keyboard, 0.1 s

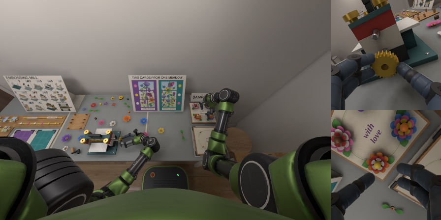R 284 669 424, 0 100 0, 65 0 -76, 31, tips 0 -25 145, 12 24 147, -12 23 146. L -299 754 233, -99 10 -6, -1 50 87, 29, tips 0 23 145, 12 -23 146, -12 -23 146. Base. Head 0 57. Camera 801, 0 84 54, 100 0 0

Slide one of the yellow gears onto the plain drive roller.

L> a2 w1 x15
